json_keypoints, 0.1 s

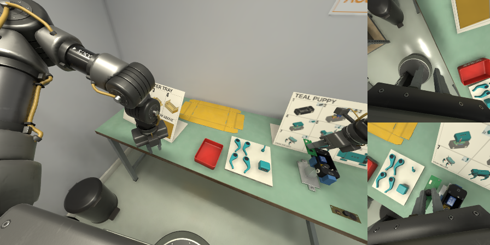R 566 -424 179, 33 20 -92, 51 -86 0, 15. L 402 200 182, 6 2 -100, 63 -78 2, 25. Base. Camera 131 19 607, 71 17 -68, 23 -97 0
{"right": {"points": [525.7, -447.8, 289.5, 556.8, -408.8, 178.9, 574.6, -439.0, 178.8]}, "left": {"points": [394.8, 197.7, 301.6, 416.3, 182.4, 182.3, 387.6, 217.7, 181.3]}, "base": [0.0, 0.0, 0.000]}

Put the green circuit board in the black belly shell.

{"right": {"points": [507.2, -498.2, 282.7, 540.5, -462.8, 172.2, 554.2, -486.5, 172.1]}, "left": {"points": [394.7, 197.6, 301.8, 416.2, 182.4, 182.5, 387.6, 217.7, 181.5]}, "base": [-0.1, 0.0, 0.000]}
